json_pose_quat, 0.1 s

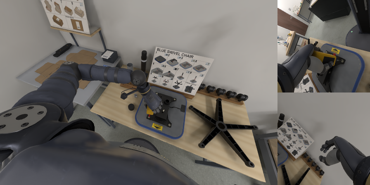R 510 -385 533, 32 11 -94, 88 32 34, 17, tips 15 31 124, 23 62 125, 6 63 125, -10 40 66, -21 39 60. L 357 35 212, 22 -9 -97, 54 84 4, 29, tips 36 -27 122, 17 -75 126, 4 -65 124, -12 -61 120, -28 -67 109. Base. Head 21 57. Camera 116 25 727, 51 20 -84, 36 -93 0
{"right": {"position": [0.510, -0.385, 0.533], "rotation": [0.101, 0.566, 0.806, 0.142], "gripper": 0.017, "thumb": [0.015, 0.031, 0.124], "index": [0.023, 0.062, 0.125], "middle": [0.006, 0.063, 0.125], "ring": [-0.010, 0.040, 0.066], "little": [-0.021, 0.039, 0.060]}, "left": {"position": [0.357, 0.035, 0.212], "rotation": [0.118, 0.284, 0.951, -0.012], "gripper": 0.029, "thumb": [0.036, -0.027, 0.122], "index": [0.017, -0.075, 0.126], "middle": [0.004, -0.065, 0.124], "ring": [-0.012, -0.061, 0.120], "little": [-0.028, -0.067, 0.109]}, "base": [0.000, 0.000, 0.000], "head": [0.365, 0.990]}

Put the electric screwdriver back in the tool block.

{"right": {"rotation": [0.100, 0.566, 0.806, 0.141]}, "left": {"position": [0.356, 0.035, 0.214], "rotation": [0.116, 0.259, 0.959, -0.010], "gripper": 0.015, "thumb": [0.012, -0.066, 0.105], "index": [0.020, -0.044, 0.116], "middle": [0.005, -0.055, 0.119]}, "head": [0.362, 0.989]}
